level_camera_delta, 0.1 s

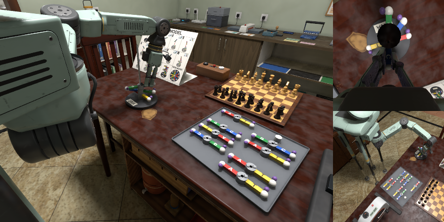R -84 365 780, -23 97 -10, -39 0 92, 13. Base. Camera 461, 0 56 83, 100 -1 0

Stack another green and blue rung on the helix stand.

R500502500500500500487 B500500500
